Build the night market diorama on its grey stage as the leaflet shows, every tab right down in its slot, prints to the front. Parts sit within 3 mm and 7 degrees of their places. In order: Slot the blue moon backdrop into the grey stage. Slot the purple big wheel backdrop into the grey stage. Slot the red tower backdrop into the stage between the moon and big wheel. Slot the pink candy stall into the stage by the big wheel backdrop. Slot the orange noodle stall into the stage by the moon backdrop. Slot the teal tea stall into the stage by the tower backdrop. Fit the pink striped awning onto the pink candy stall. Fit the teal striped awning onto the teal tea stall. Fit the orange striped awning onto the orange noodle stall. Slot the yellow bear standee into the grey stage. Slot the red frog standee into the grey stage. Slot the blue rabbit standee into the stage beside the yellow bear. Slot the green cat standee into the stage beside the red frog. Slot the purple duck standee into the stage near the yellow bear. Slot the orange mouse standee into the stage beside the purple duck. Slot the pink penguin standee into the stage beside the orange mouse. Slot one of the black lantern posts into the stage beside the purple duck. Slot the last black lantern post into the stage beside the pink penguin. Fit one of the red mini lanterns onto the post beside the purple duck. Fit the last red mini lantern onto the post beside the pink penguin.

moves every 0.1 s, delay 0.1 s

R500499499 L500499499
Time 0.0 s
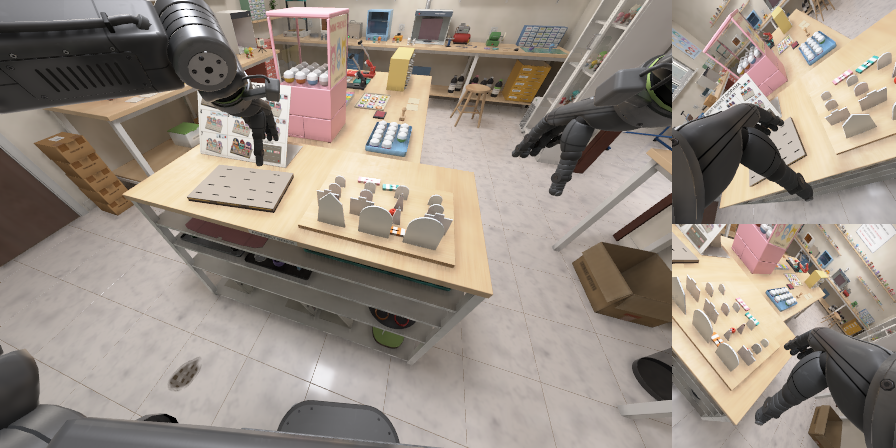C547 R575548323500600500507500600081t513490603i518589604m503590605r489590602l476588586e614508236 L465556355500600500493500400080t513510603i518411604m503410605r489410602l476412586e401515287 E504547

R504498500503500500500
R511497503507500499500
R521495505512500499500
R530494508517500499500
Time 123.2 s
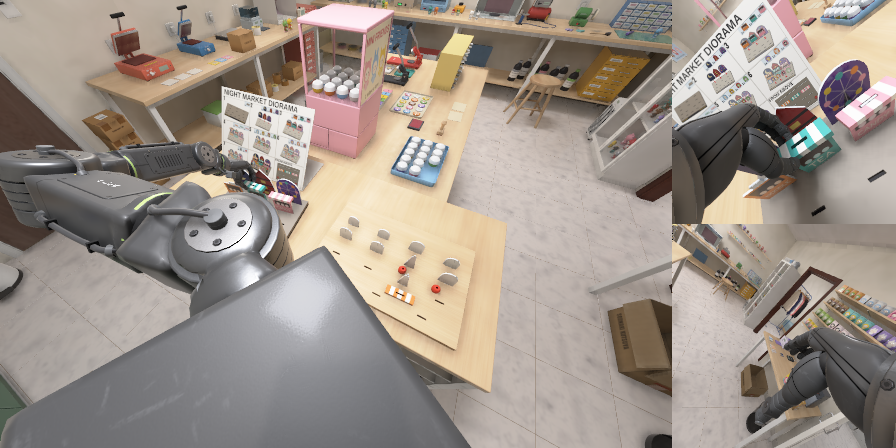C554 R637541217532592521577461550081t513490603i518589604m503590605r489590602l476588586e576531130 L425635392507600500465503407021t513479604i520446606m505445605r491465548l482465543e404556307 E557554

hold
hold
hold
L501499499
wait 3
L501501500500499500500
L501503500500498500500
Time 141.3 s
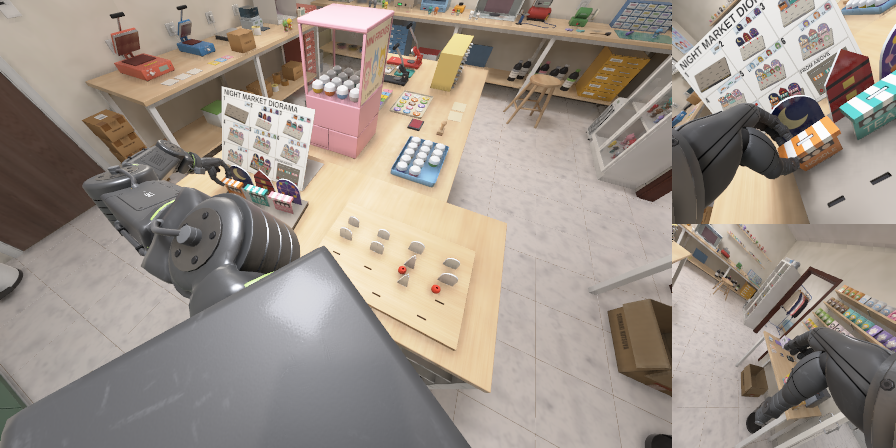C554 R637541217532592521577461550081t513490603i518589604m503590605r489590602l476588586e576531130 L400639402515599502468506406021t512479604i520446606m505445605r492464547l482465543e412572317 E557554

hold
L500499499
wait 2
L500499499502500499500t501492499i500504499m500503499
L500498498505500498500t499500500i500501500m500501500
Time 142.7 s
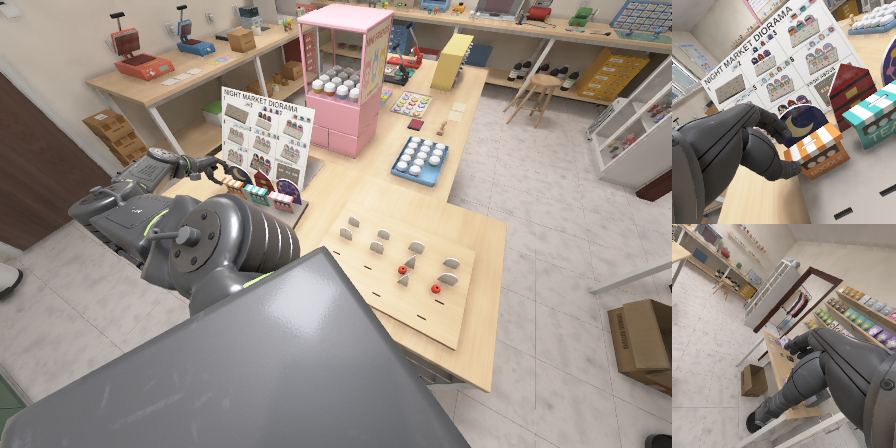C554 R637541217532592521577461550081t513490603i518589604m503590605r489590602l476588586e576531130 L400635401520597517468523408033t512484605i520438606m506438605r492465549l482466545e409576309 E557554

L521471492499514501500r500500503
L533476488499521502500r500500502l500500501
L549485482499529503500r500500502l500500501
L561493477499535504500l501501502
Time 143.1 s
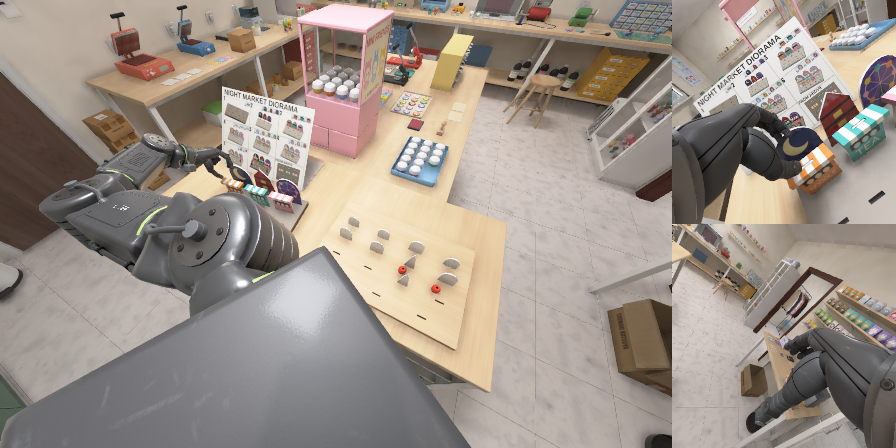C554 R637541217533592521577461550081t513490603i518589604m503590605r489590602l476588586e576531130 L409626398521597512450521416034t512484605i520438606m506438605r492466554l481466548e406569306 E557554

L570499474499540505500
L573502472499542505500r500500501
L575504472500543505500e504495512
L575504472501543505500
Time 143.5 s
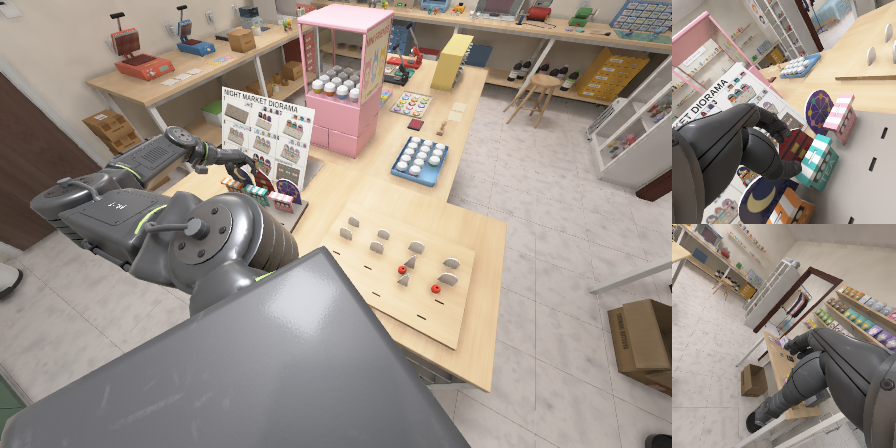C554 R637541217532592521577461550081t513490603i518589604m503590605r489590602l476588586e576531130 L432626389517598503417516446034t512484605i520437606m505438605r492466555l482467550e406568307 E557554

L575505472501544505500
L575505471502544505500
L575504471502544504500
L575504471503543504500
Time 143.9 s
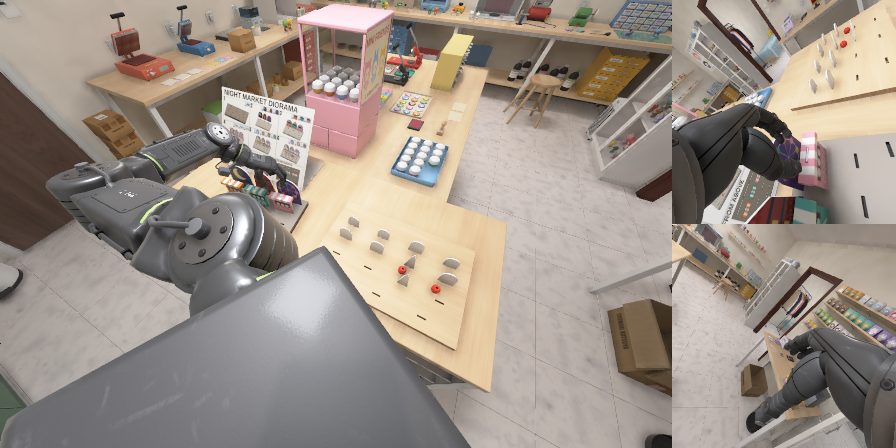C554 R637541217532592521577461550081t513490603i518589604m503590605r489590602l476588586e576531130 L456628380511599498401511491034t512484605i520437606m506438605r492466556l482467550e409566314 E557554

L575504470503543503500
L575504470504543503500
L575504471505543502500
L574504471505543502500e543478551
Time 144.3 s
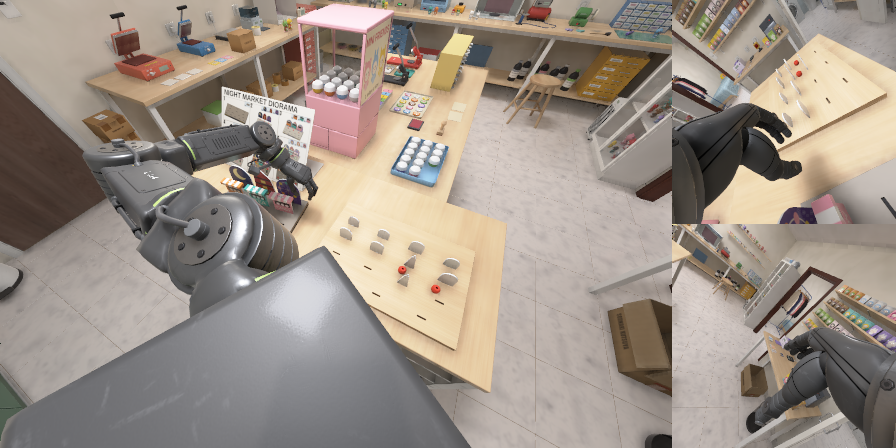C554 R637541217532592521577461550081t513490603i518589604m503590605r489590602l476588586e576531130 L480629371506600498408506538034t512484605i520437606m506438605r492466556l482467550e417563327 E557554

L574504471505543501500e552474553
L574504469505543500500e560475552
L574505469505543499500e568481547
L574505469505543499500e574486540
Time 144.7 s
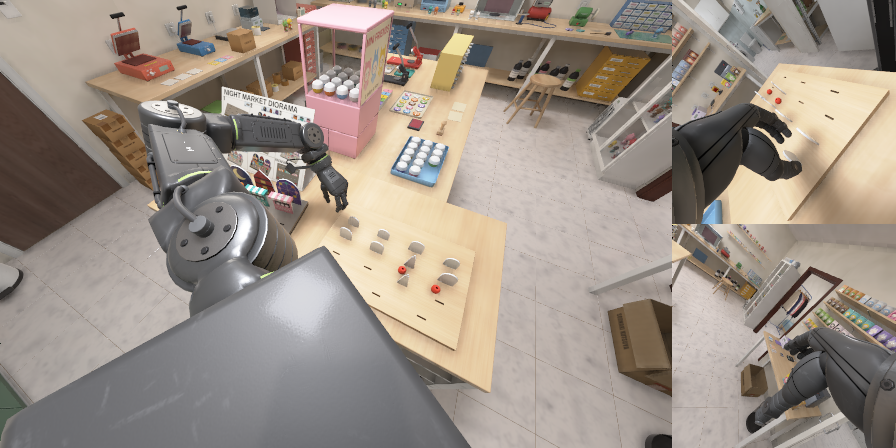C554 R637541217532592521577461550081t513490603i518589604m503590605r489590602l476588586e576531130 L504631362504600502436502577034t512484605i520437606m506438605r492466556l482467550e435555344 E557554

L573504469505543498500
L573504469505542498500
L573504469505542497500
L573504470505542496500
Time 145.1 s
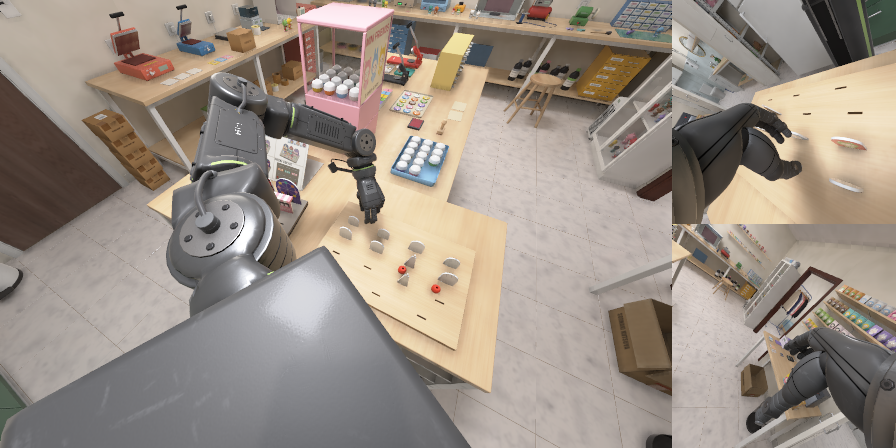C554 R637540217532592521577461550081t513490603i518589604m503590605r489590602l476588586e575531130 L527632353507600505479497598034t512484605i520437606m506438605r492466556l482467550e461552354 E557554

L572504470504542496500
L571504471504542495500
L566507472503539495500e586507487
L558510475503534495500e577508482
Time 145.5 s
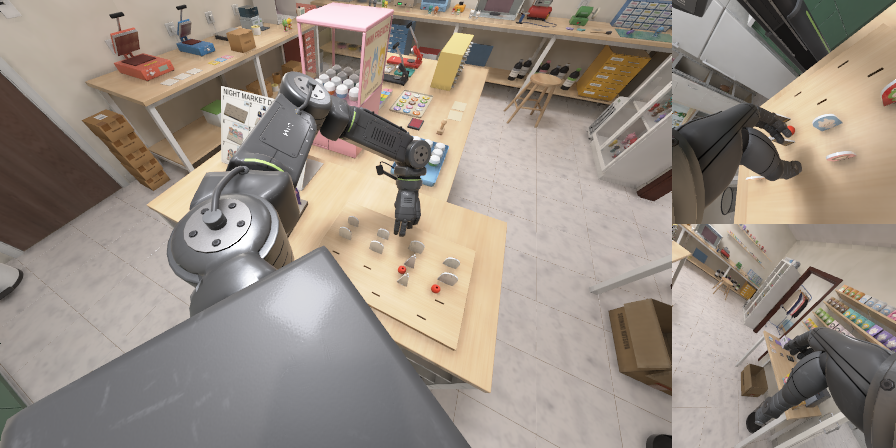C554 R637541217532592521577462550081t513490603i518589604m503590605r489590602l476588586e575531130 L551633344514599503526493596034t512484605i520437606m506438605r492466556l482467550e489554354 E557554

L541512482502525496500e557508483
L524512489502515497500
L510510495501508498500
L504508499
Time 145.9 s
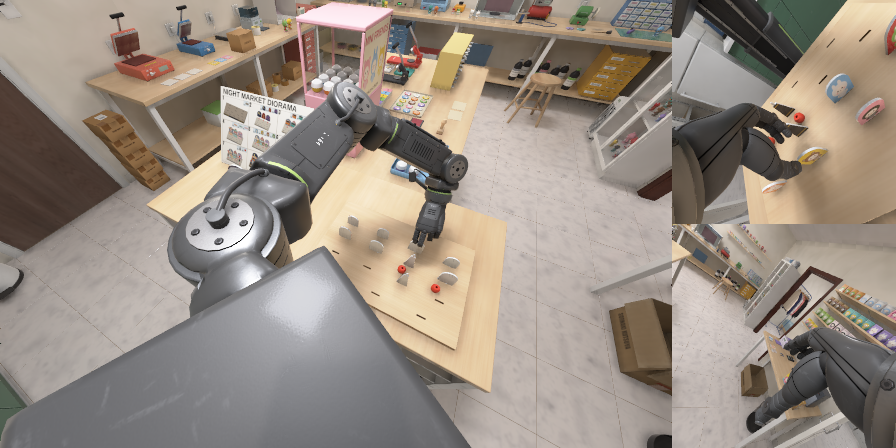C554 R637540217532592521577461550081t513490603i518589604m503590605r489590602l476588586e575531130 L561637340517598502546490588034t512484605i520437606m506438605r492466556l482467550e503556350 E557554

hold
hold
L499501500
hold
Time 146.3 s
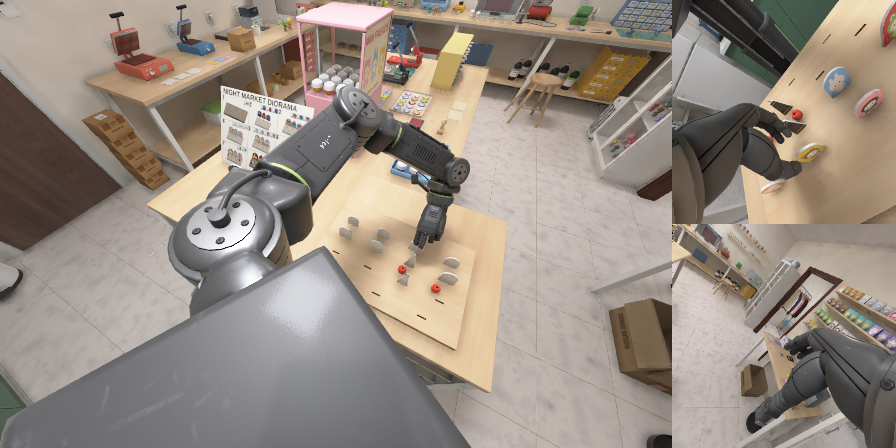C554 R637540217532592521577461550081t513490603i518589604m503590605r489590602l476588586e575531130 L562638340518598502547490587034t512484605i520437606m506438605r492466556l482467550e505557349 E557554

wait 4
L498500500
hold
hold
L498504500t500494500i499507500m500505500
L498509500
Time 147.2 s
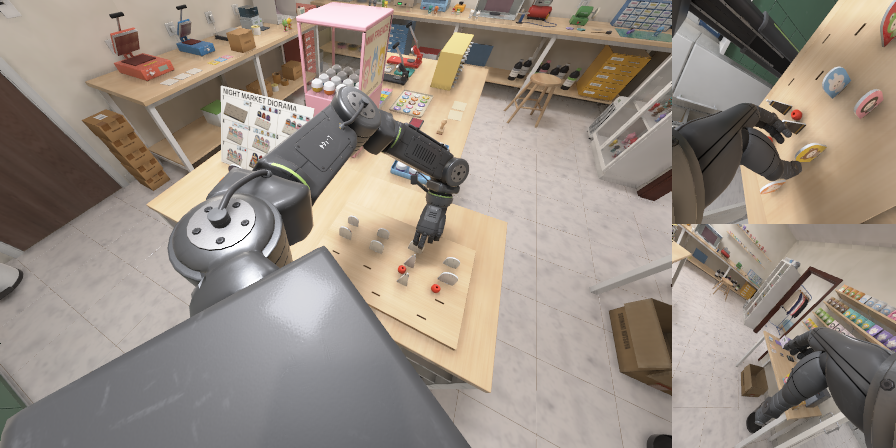C554 R637540217532592521577461550081t513490603i518589604m503590605r489590602l476588586e575531130 L562639340518598502547490588033t512484605i520438606m506438605r492466556l482467550e504557349 E557554

L498514500t500494500i500508500m500505500
L499516500t500495500i500508500m500506500
L499515500t500495500i500507500m500505500
L499513500t500495500i500508499m500506500
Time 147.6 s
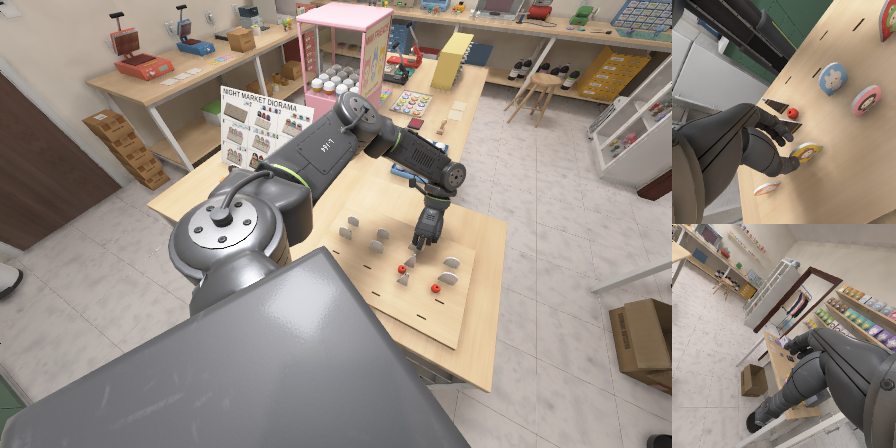C554 R637540217532592521577461550081t513490603i518589604m503590605r489590602l476588586e575531130 L562643340518598501547490588017t512477605i520448606m505445606r492466556l482467550e505560348 E557554

L499509500t500495500i500508499m500506500
Lt500495500i500507500m500506500
L499502500t500495500m500506500
Lt500494500m500506500
